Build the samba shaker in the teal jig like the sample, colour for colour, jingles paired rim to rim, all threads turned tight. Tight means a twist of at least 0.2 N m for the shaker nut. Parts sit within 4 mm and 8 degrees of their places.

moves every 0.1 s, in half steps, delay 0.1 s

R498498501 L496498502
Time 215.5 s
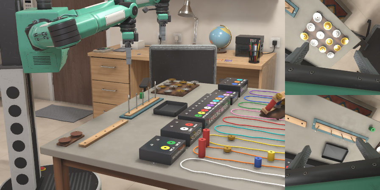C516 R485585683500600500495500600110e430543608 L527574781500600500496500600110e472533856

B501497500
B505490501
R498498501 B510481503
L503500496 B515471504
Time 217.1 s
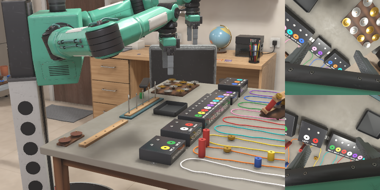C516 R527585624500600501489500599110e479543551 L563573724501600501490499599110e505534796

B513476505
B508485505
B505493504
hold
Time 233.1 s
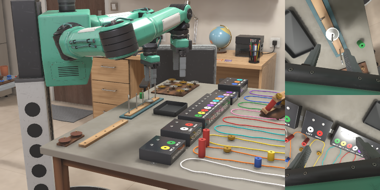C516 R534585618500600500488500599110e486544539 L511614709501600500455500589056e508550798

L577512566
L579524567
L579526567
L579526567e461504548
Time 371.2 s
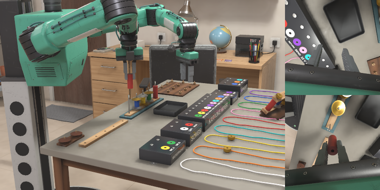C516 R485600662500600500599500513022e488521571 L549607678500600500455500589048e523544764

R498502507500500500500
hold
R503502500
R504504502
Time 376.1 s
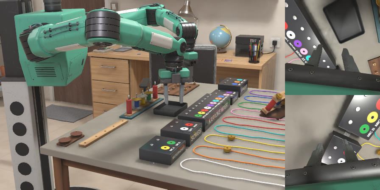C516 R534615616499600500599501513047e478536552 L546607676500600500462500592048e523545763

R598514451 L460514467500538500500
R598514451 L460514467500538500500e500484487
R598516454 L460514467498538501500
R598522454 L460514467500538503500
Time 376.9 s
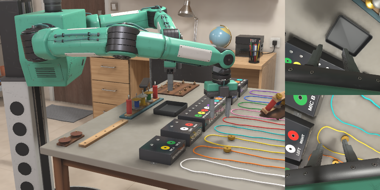C516 R572624597499600500599501513047e491549566 L529612663500600500515500599048e525547754

R542552483 L460514467500538500500
R526532491 L460512467498538501500
L459512469498538501500
L459514469500536500500
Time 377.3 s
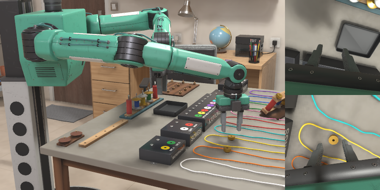C516 R580634593499600500599501513047e496558574 L519614656500600500542500591048e525548747

L460514467500536500500
L462514469501538502500e499490466
L462514469501538502500e498490461
L460514467500538500500e497490460
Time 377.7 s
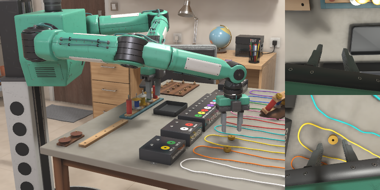C516 R580634593500600500599500513047e496558574 L510617649500600500566500575048e525550740

L460514467498538501500
L460514470498536501500
L462512469500536500500
L460514467500538500500
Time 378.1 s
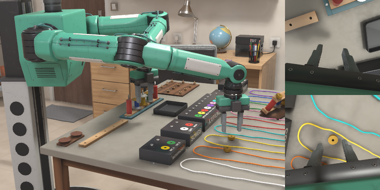C516 R580634592500600500599500513047e496558574 L500619642500600500584500554048e525551731

L460514467500538500500
L460514470500538500500
L460514470500538500500
L462512469498536501500e487494450
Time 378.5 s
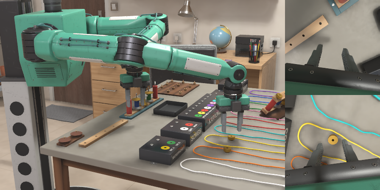C516 R580634592500600500599500513047e496558574 L490622634500600500597500524048e522554720

L460512467498536501500e487490452
L459514468500538500500
L459514468500538500500
L462510469500538500500
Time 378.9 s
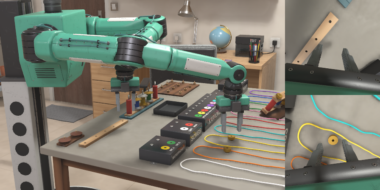C516 R580634593500600500599500513047e496558574 L482624628500600500600500499048e520555712

L462512469498538501500
L463514470498536501500
L464516472500536500500
L467518472500534500500
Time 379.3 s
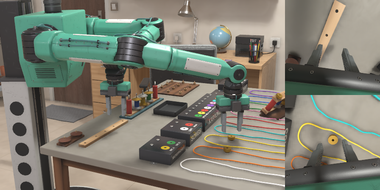C516 R580634593500600500599500513047e496558574 L473626621500600500596500471048e517557703

L469520476500530500500
L473526478500516500500e476496455
L476532481
L486522488498500501500
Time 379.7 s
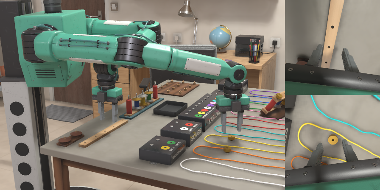C516 R580634593500600500599500513047e496558574 L465630616500600500588500452048e513559695

hold
L501502502
L501502502500500500500
L503506500
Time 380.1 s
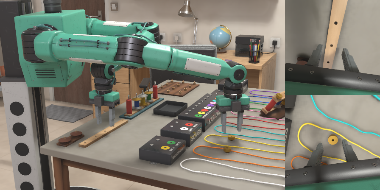C516 R580634593500600500599500513047e496558574 L463633614500600500588500452048e512560693

L500520500
L498534501
L498536501
L501530502
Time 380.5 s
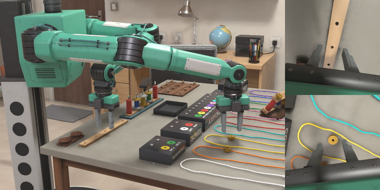C516 R580634593500600500599500513047e496558574 L463637614500600500588500452048e511562693

L500520500
L502512499
L503508500
hold
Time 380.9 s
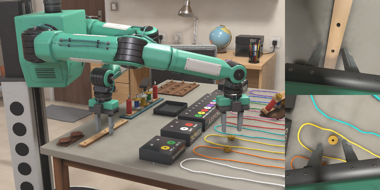C516 R580634593500600500599500513047e496558574 L462641614500600500588500452048e511565692

hold
L503502500500500500471
hold
hold
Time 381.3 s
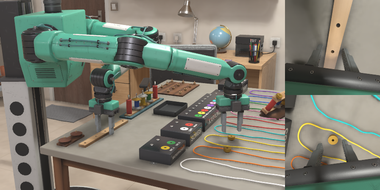C516 R580634593500600500599500513047e496558574 L463641614500600500588500452040e511565692

hold
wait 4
L500500500
hold
hold
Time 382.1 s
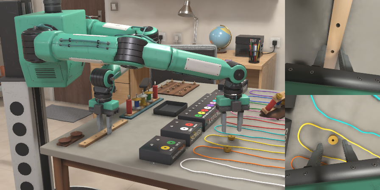C516 R580634593500600500599500513047e496558574 L462641614500600500588500452029e511565692

hold
L503466500
L503428500
L503404500
Re486476468 L504398505e500432500
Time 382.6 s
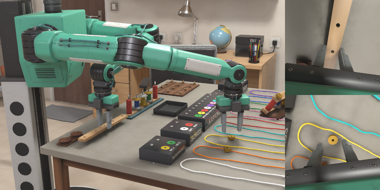C516 R580634593500600500599500513047e496558574 L462633614500600500588500452029e511561693

L516408525e510432520
L531428552
L545460576
L554488592
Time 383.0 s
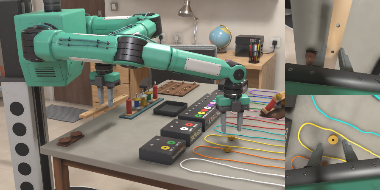C516 R580634592500600500599500513047e496558574 L465613620500600499588499452029e515550700

L556504598
L556506598501498502500
L555506596e520484600
L556506598e512480599
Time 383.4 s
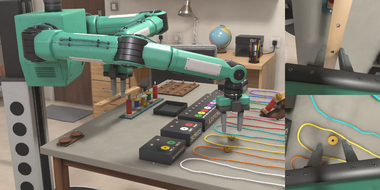C516 R580634593500600500599500513047e496558574 L479612643500600499588500452029e524549729

L558506597
L558504597
L556504598
L555506596
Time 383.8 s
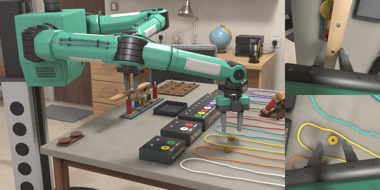C516 R580634593500600500599500513047e496558574 L489612661500600499588500452029e525549748

L557506595
L554506592e473484603
L545506576500498500500
L534504555
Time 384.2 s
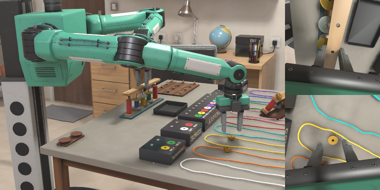C516 R580634593500600500599500513047e496558574 L501613682500600499588500452029e521549773

L520502530
L509502508
hold
hold
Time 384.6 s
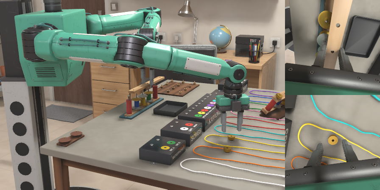C516 R580634593500600500599500513047e496558574 L506613690500600499588500453029e518549782

hold
hold
L491506504
L478508511
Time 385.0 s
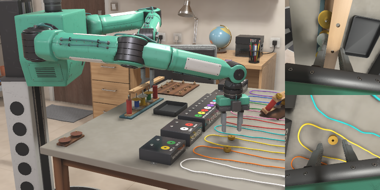C516 R580634593500600500599500513047e496558574 L505613690500600499588500453029e518549781

L475508514
L478508511501498502500
L486508505
L497508500
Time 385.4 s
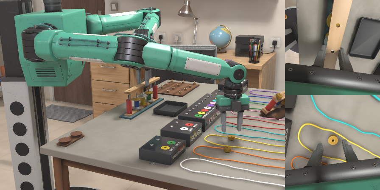C516 R580634593500600500599500513047e496558574 L500615693500600500589500454029e517550783

R507504500 L503512498
L503516500
L503518500
L503518500
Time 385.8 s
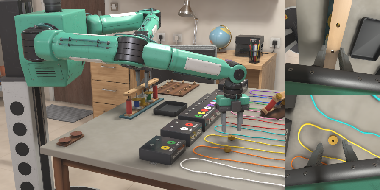C516 R580634593500600500599500513047e496558574 L500617693500600500589500454029e517551783

L503518498
L503518498
L502516499
L502514499
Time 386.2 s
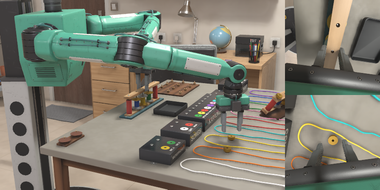C516 R580634593500600500599500513047e496558574 L500621693500600500589500454029e518554783

L503510500
L503508500500500500512
hold
hold
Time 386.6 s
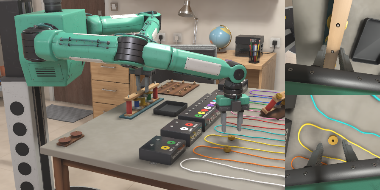C516 R580634593500600500599500513047e496558574 L500622693500600500589500454040e518554783

hold
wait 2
R507518500 L502478503
R508532501 L502456506500498500500e494460509
R508536501 L502464519500486500500e488460524
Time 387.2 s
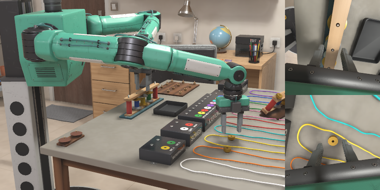C516 R580637593500600500599500513047e496560575 L500617694500600500589500454041e517551784

R508532501 L501482532500472500500
R508524501 L498494541500464500500
R508514501500500500466 L499496546500464500500
L498498547501464502500
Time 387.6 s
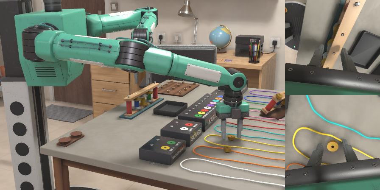C516 R580641594500600500599500513047e497562576 L499614701500600500596500474041e514549790

R508506497 L498498547501462502500
L499498546500462500500
L499498546500462500500
L499500546500464500500
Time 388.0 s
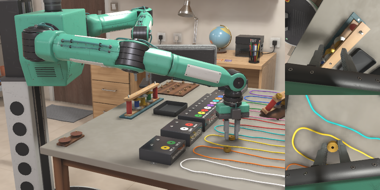C516 R580641593500600500599500513026e497562576 L499613711500600500600500502041e507549801

L499500546501464502500
L498498547501462502500
L498498547500462500500e449488551
L499498546500464500500
